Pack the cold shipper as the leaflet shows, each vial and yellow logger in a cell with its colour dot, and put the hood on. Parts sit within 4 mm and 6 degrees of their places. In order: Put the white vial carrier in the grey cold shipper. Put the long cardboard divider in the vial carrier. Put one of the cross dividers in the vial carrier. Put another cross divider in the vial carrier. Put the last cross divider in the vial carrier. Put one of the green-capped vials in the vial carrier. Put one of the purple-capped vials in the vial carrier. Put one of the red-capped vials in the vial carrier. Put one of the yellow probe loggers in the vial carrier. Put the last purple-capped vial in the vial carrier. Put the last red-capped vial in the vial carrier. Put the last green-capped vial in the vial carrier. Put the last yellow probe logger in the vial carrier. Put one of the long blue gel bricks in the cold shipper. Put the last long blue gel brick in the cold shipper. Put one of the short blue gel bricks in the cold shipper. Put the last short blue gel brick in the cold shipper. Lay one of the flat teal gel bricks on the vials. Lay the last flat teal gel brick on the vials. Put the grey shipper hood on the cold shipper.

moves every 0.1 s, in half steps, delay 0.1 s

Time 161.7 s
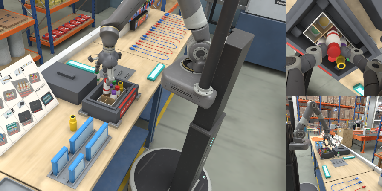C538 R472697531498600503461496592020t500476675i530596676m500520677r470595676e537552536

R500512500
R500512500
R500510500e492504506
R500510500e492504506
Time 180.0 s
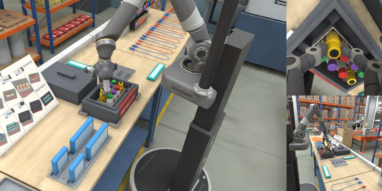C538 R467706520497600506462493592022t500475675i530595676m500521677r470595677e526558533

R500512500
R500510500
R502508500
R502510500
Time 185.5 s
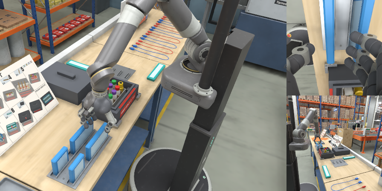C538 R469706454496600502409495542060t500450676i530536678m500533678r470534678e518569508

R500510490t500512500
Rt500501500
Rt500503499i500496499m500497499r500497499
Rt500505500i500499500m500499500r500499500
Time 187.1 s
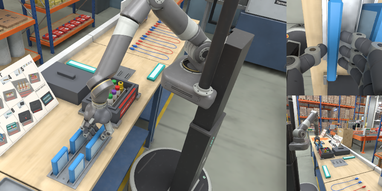C538 R469717452496600501407496538021t500474676i530518678m500519678r470519678e513576505

Rt500499500i500500499m500496500r500496500
Rt500501500i500498499m500501500r500501500
R500500500t500510497i500494498m500498499r500498499
Rt500517495i500491498m500495498r500495498
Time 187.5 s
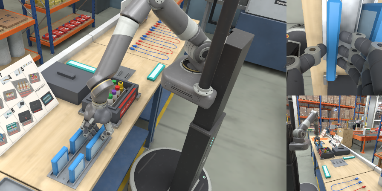C538 R469717452496600501407496538020t500473676i530517678m500517678r470516678e513576505

Rt500520493i500489497m500491497r500491497
Ri500489496
Rt500518493i500488496m500490497r500490497
R500496500
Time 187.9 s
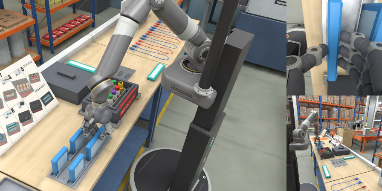C538 R469717452496600501407496538016t500477675i530516678m500517678r470517678e513576505

R500478500
R502456502500498500500
R510430510500486500500
R519418523502470500500
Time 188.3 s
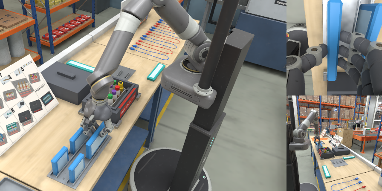C538 R470711452496600501407496536016t500477675i530516678m500517678r470517678e515573506

R531428536502454498500
R537450543501442496500
R540466548501436496500
R540476548503436497500
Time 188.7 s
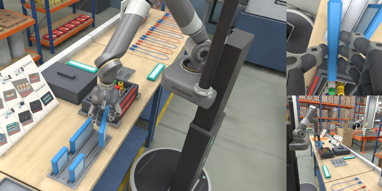C538 R477696462496600500400496492016t500477675i530516678m500517678r470517678e525561519

R541482546503436497500
R541484546501434496500
R538486550501436496500
R534486549501436496500
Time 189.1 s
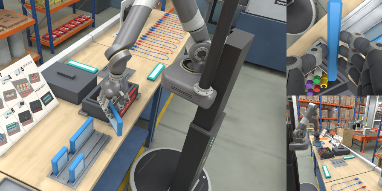C538 R486693472498600500416498445016t500477675i530516678m500517678r470517678e532555528

R530486548501436496500
R527486551500436498500
R524488555500436498500e527488543
R520486554500436498500
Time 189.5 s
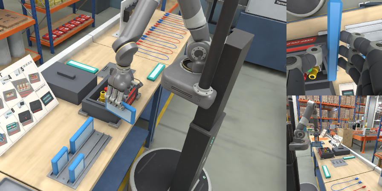C538 R492691482499600499447499415016t500477675i530516678m500517678r470517678e537552535

R514486555500436498500
R510488554500436498500
R508488555501434496500
R505486559500434498500
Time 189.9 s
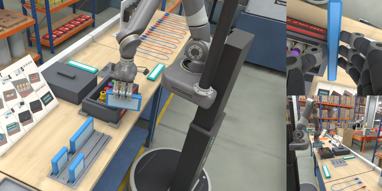C538 R495688495501600499501499400016t500477675i530516678m500517678r470517678e545550546

R500486562500436498500
R498488561498436498500
R494488560498436498500
R492488562498436500500e516510555
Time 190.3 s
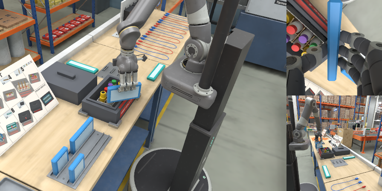C538 R495686507502600498543498410016t500477675i530516678m500517678r470517678e549549553

R492488560498436500500
R494490560498436500500
R494494554500442500500
R494500546500450500500
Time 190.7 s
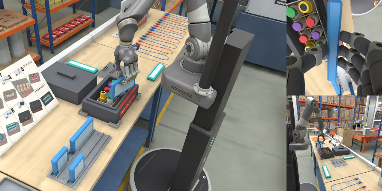C538 R493684521503600498580496440016t500477675i530516678m500517678r470517678e553552566

R496506534500464500500
R497510522500476500500
R500506510
R500500502
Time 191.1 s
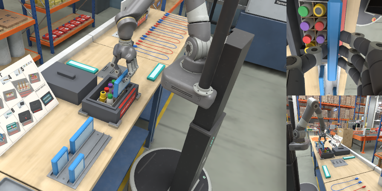C538 R492685528504600498592496462016t500477675i530516678m500517678r470517678e553555574

hold
hold
R500508498
R501518496500500498500t500517493i500487495m500490496r500490496
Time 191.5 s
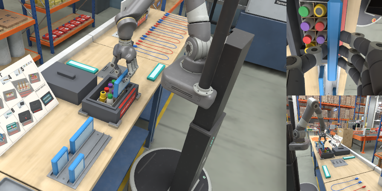C538 R492686527504600498592496462016t500477675i530516678m500517678r470517678e553555574

R500528498
R500536498
R502544498
R502548498
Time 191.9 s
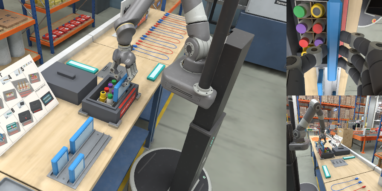C538 R492693527505600498592495462016t500477675i530516678m500516678r470517678e548558574

R502550498
R502550500
R502544500
R502536498
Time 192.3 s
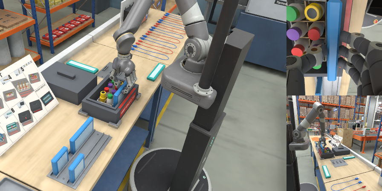C538 R493705527505600498592495462016t500477676i530516678m500516678r470517678e538563575

R502526500
R500518500
hold
R500500500
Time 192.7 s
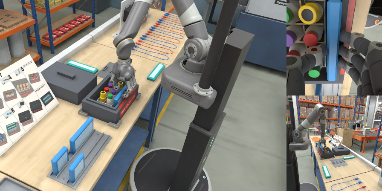C538 R493711527505600498592495462016t500477676i530516678m500516678r470517678e533566575

hold
hold
hold
R500500500t500513495i500491496m500493497r500493497
Rt500504499i500497499m500498499r500497499
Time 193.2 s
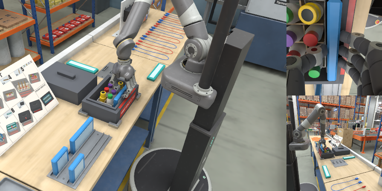C538 R493711527505600498592495462016t500477676i530516678m500516678r470517678e533566575

Rt500499500i500501500m500501500r500501500
R502498500t500498500i500502500m500502500r500502500
R504496499t500497500i500503500m500503500r500503500
R504494499t500496500i500504500m500504500r500504500
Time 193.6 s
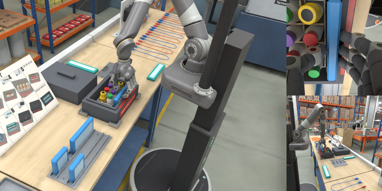C538 R493711527505600498592495462020t500474676i530518678m500518678r470518678e533566575

R504482499t500490500i500513500m500512500r500512500
R501468494t500489500
R491456477t500493500i500509500
R475454457t500499500
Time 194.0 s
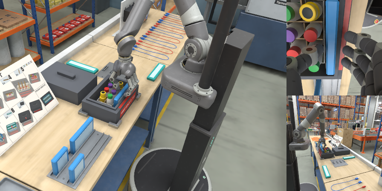C538 R493704525504600498592495462041t500464676i530530678m500529678r470529678e537563574

R454466430t500503500
R441484410
R436496403
R436498401
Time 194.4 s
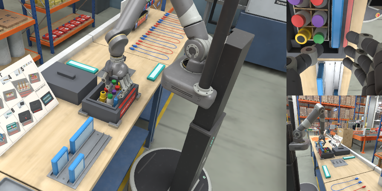C538 R483699509505600499592495462040t500466676i530531678m500530678r470531678e530564568

R438496402
R438496404e436540448
R436498403e439542445
R436502405e444542438
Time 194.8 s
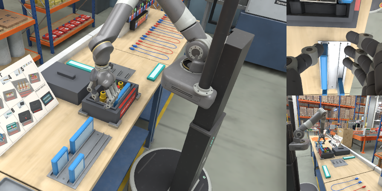C538 R469699487505600499592495462040t500467676i530531678m500530678r470531678e514573557

R438506404e448544433
R441512407e450550431
R448522420499500504500e459548439
R459532439
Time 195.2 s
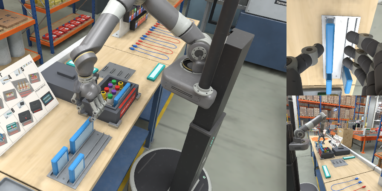C538 R454702464505600499592495462040t500467676i530531678m500530678r470531678e499586538

R476534464
R487530485
R495518497
hold
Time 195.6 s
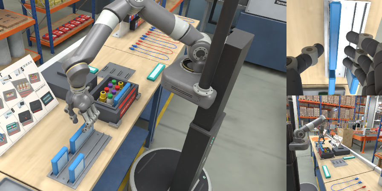C538 R451708459504600499592495462040t500467676i530531678m500530678r470531678e496592533

hold
hold
hold
R500510500t500505500i500495500m500496500r500496500
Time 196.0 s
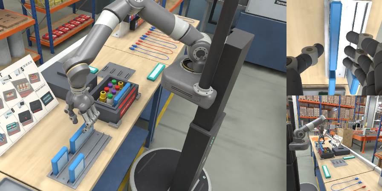C538 R451708459504600498592496462040t500467676i530531678m500530678r470531678e496592533

R502522500i500494500m500495500r500495500
R500532500t500505500
R500534500t500505500i500494500m500495500r500495500
R500528500t500505500i500494500m500495500r500495500
